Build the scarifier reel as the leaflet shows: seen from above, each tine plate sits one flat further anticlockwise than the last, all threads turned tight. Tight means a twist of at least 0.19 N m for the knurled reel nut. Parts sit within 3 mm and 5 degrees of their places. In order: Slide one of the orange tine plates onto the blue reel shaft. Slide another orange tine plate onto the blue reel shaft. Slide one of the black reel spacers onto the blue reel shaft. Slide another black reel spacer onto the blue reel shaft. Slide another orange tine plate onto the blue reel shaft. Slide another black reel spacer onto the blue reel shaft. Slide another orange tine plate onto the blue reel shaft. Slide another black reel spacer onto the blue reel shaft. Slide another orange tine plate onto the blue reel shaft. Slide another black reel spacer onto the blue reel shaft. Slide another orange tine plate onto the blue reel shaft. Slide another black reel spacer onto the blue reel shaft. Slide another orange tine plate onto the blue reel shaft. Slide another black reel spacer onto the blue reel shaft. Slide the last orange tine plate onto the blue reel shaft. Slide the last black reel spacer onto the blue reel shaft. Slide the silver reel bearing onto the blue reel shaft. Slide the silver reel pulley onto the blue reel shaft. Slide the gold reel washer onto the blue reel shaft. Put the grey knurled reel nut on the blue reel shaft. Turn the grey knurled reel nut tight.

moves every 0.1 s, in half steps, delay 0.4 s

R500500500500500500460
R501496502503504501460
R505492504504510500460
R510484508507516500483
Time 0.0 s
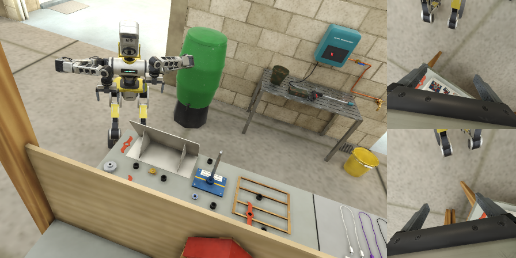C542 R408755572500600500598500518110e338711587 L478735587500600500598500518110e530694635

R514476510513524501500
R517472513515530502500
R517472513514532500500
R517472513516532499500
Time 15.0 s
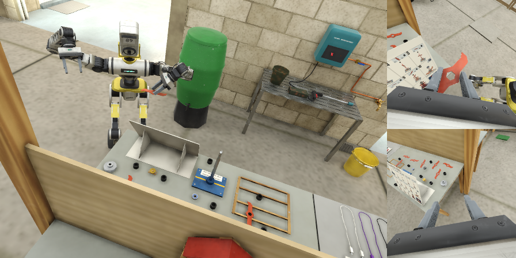C542 R375689538531568434409500458060e317695615 L482708551431568477468500595041e532711623

B499500503
B495500513
B489500528
L502498503 B483499542
R504498502 B478499553
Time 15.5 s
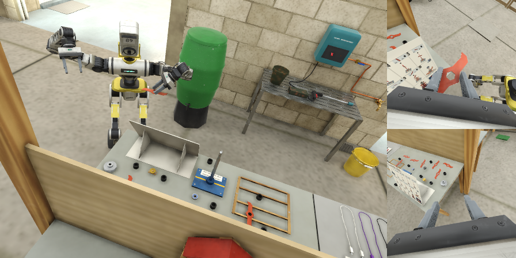C542 R375689538531568434409500458060e317695615 L483707551430568478469500595041e531710622

L501498502 B475499562
B473498568
B472498572
R500500500500498500500 B472498571
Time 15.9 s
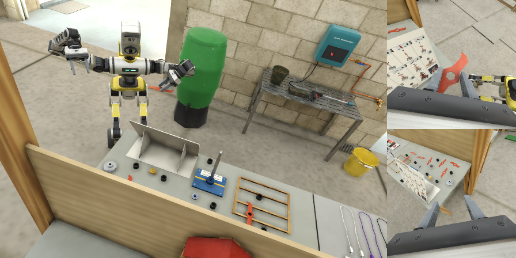C542 R387689539538568437414500449060e321695611 L493708563433568471460499592041e534710635

L501500502 B473498568
B476499561
R497500499 B480499552
L499500498 B484499541
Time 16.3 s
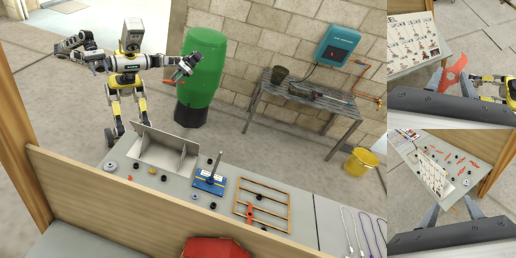C542 R413689547550568447427500432060e332695603 L511707592441568457441500581041e535710670

L498500497 B489499528
R497500499 B495500513
R496502498500502500500 L500500496 B502500504
B511500505
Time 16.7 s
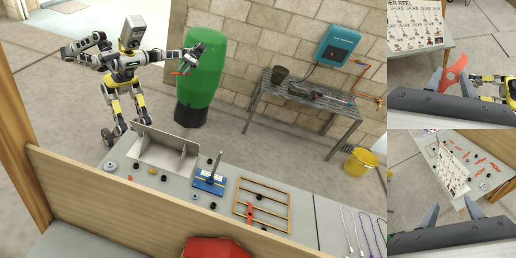C542 R433689557559569457441500419060e344695598 L522707619449568447428500569041e531710702

R501502497500500500500 B521500512
B530501518
B538501523
R503500501 B545501528
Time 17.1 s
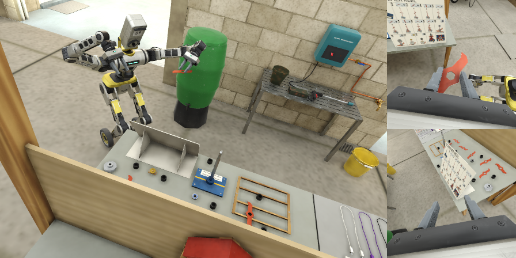C542 R436689559560568459444500417060e348696596 L523707624451568446425500566041e528710710

B552502532
B557502535
L503502501 B562502538
R502500499 L501500502 B565502540
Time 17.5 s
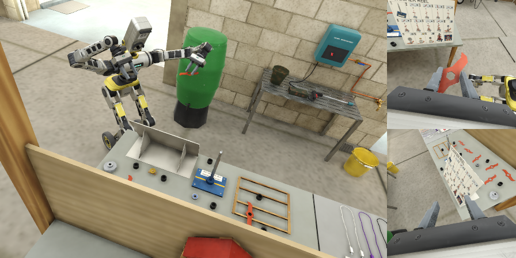C542 R455689550563568462449500414060e361696584 L537707621455568443421500562041e536710707

B567503541
B567503541
B566503541
B564502540
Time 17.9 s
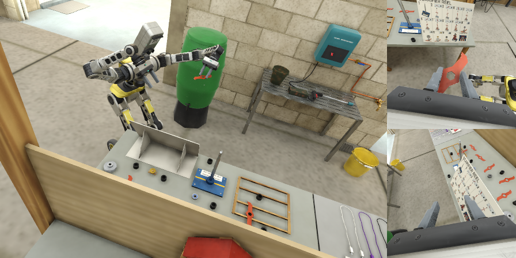C542 R489689537567568470459500409060e391695561 L563707616462568438415500552041e552710703

B561502537
B556502534
B550502531
B543501526
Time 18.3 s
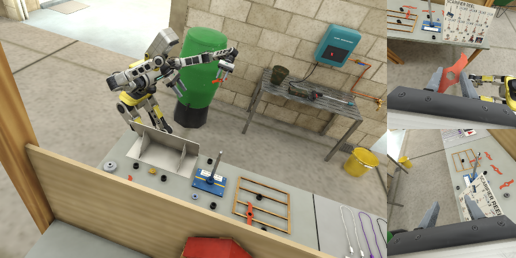C542 R530689527570568479471500404060e430695539 L594707616470568434409500541041e571710699

B535500521
L497498499 B526500516
R496498500 L496498498 B517500511
R496498500 L497498499499500498500 B508500505
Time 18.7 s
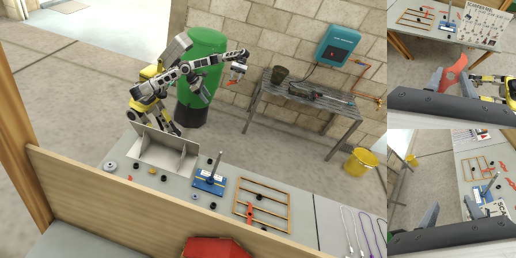C542 R564689523571568486481500402060e464695524 L618708618477568431405500532041e587710698

B503500498
B504500490
B509500481
B513500471
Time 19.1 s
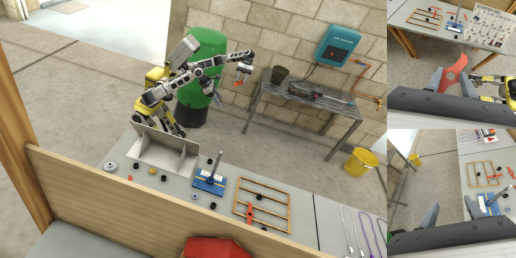C542 R579689522572569489485500401060e482695517 L628708619480568430404500528041e595710698

R501502497 L501502497 B517500462
B520499454
R499502498 L501500497 B524499447
B527499440
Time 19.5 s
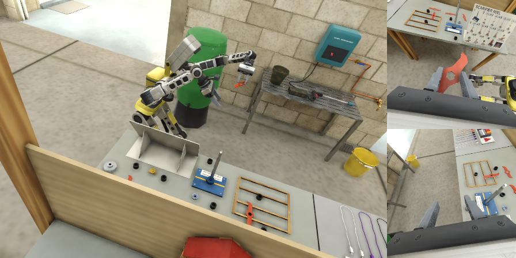C542 R576689518572568486481500402060e480695517 L630707612477568430405500531041e599710695

R499500498 B529498435
L499500498 B530498430
B532498426
B534497423
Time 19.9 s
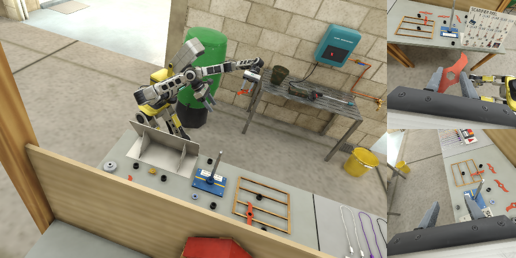C542 R565689502569568475466500406060e472696516 L633707588467568435411500545041e614710676

R500500500 B534497421
B534497420
B534498421
L500498500 B534498423
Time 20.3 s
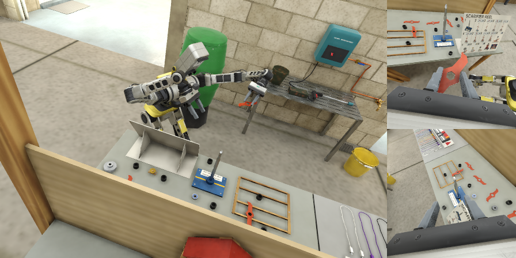C542 R546689483562568461447500415060e458696517 L631708551453568444423500564041e632710642

B533498426
B531498429
B528498434
B526498440
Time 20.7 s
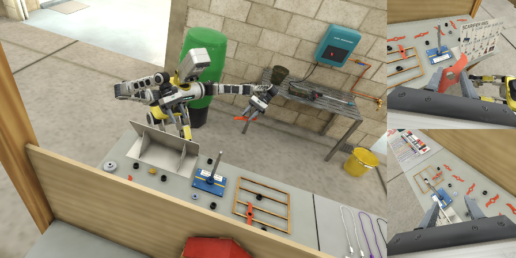C542 R520689467550568447428500431060e443696521 L619708512441568457441500581041e642710601

B523499446
B520499453
B517499461
L501500502 B513500470
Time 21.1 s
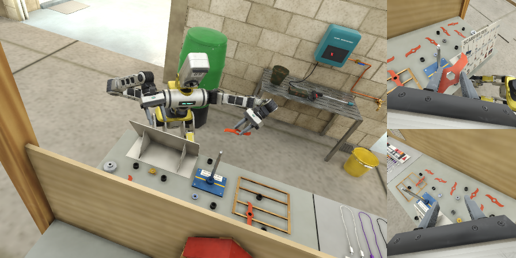C542 R495689459538568438415500448060e431696528 L601707482433568470460500591041e643710562

R502500499 L503500501 B509500479
L504498502 B505500488
R503500501
L501498502
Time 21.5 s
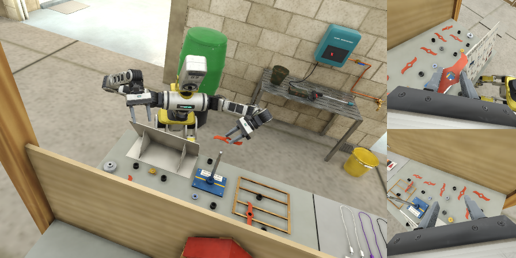C542 R478689456529568433408500460060e424696535 L587707465430568480473500596041e638710536

hold
hold
L500500500
hold
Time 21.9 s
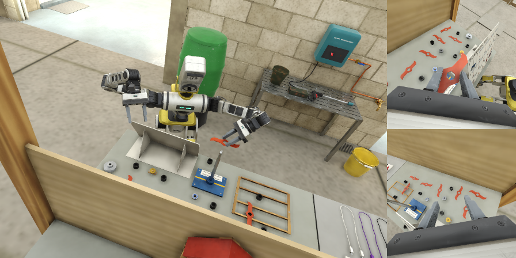C542 R475690456527568432407500463060e423696536 L584707461429568482476500597041e637710529

hold
R498518497 L499518494
R496540490 L495538489
R492568484 L494548487500502500500
R490586480 L495548489
R489596479 L497532492
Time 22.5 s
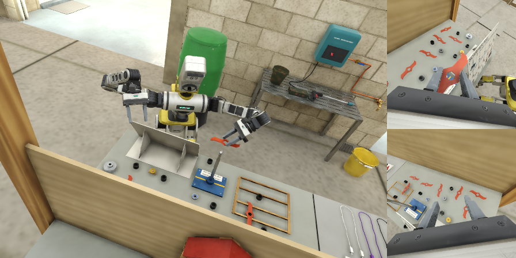C542 R475689456527568432407500463060e423696536 L584707462429568482475500597041e637710530

R489600479 L499512498
R489602479e478540507 L501502502
R488600477e483536506
R489600479e486536504 L500500500
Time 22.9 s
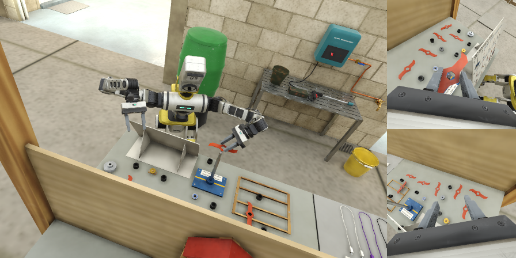C542 R474703453527568432407500463060e418703536 L583717459429568483476500597041e638715529

R489602479
R488600477
R490600476500502500500
R491600478
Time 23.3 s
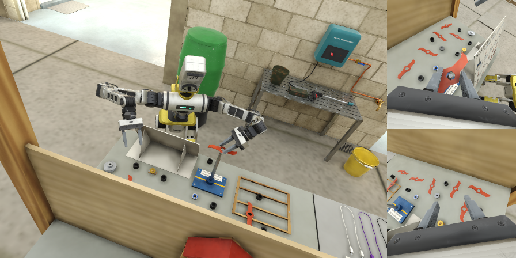C542 R471726448527568432407500463060e413712537 L583719459429568482476500597041e639716529

R489598479
R487600480
R489598479
R492590484
